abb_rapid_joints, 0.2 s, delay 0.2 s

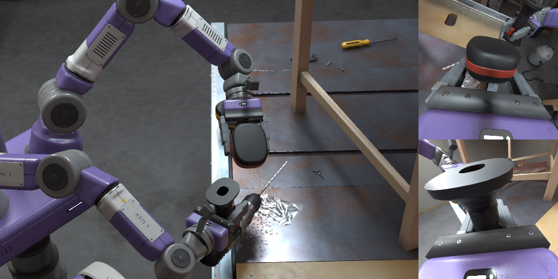R joints -39 88 -50 52 -56 -92 -118, 530 274 1042, -17 98 -6, 98 17 -1, 39. L joints 62 20 11 101 53 61 58, 431 422 1054, 67 -55 -50, -59 -80 9, 86. Torso joints 241. Camera 1287 -512 2155, -56 53 -64, 71 71 -3
T_ROB_R: MoveAbsJ [-39.3,87.7,-50.4,52.4,-56.2,-91.8,-118.3], vmax, fine, tool0;
T_ROB_R: g_MoveTo 39.1;
T_ROB_L: MoveAbsJ [61.8,19.9,10.8,101.2,53.2,60.9,58.1], vmax, fine, tool0;
T_ROB_L: g_MoveTo 85.9;
Set_torso [241.3];

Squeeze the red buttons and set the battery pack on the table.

T_ROB_R: MoveAbsJ [-39.6,87.5,-50.5,53.0,-56.1,-92.0,-118.6], vmax, fine, tool0;
T_ROB_R: g_MoveTo 29.0;
T_ROB_L: MoveAbsJ [67.6,19.4,9.7,106.4,56.9,47.7,53.9], vmax, fine, tool0;
T_ROB_L: g_MoveTo 76.3;
Set_torso [243.5];
